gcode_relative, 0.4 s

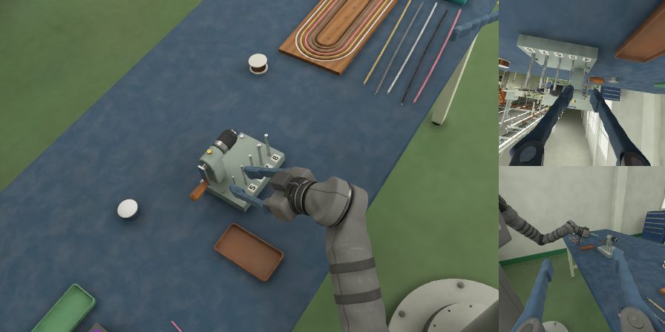R 355 -243 231, 33 94 -7, 94 -32 9, 124. L 649 203 111, 88 0 -47, 1 100 0, 36. Camera 280 534 918, 40 -38 -83, -81 -57 -12

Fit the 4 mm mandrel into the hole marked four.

T2 G91 G1 X-58.5 Y0.2 Z45.4 A-0.1 B-0.1 C0.4 S80.7
